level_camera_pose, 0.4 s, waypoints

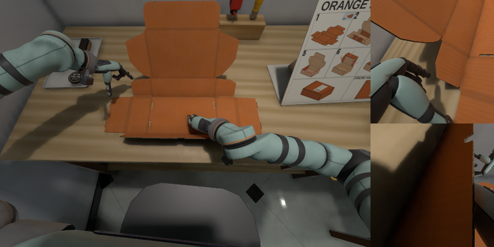R 47 487 232, 15 78 60, -96 -4 28, 58, tips 11 -10 102, 13 85 105, 5 36 63. L -237 441 350, 4 99 -14, -61 -9 -79, 61, tips 13 11 103, 13 -89 104, 5 -37 63. Base. Head 5 52. Camera 497, -2 91 41, 100 2 0
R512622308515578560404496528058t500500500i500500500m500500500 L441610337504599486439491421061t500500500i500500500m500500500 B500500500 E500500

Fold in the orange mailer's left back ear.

R512624309516579559404498529043t506504501i505488503 L445616335504599486450490414061m501500500 E499499
